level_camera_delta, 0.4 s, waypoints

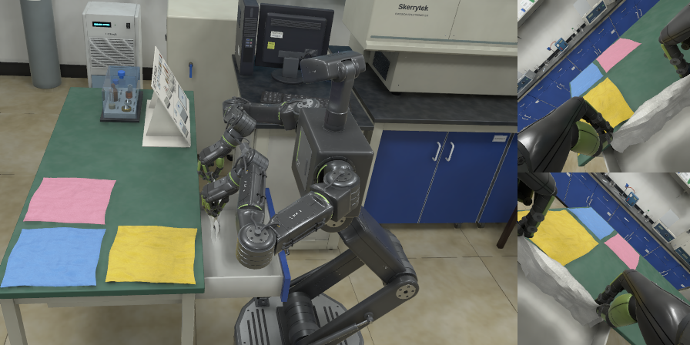R -69 1010 1483, 1 100 0, -97 1 -26, 0, tips 13 39 124, 23 49 125, 5 53 123, -10 43 56, -22 42 51. L -45 995 1286, -1 100 1, 100 1 3, 0, tips 16 -37 124, 24 -47 125, 6 -43 124, -10 -43 56, -22 -42 51. Base. Camera 1918, 5 55 84, 100 -9 0

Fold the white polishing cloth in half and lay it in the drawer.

R504542499500500500500t505527487i496486494m500492495r500500500l500500500 L504542498500500500500t503467484i494515492m498513491r500500500l501501500
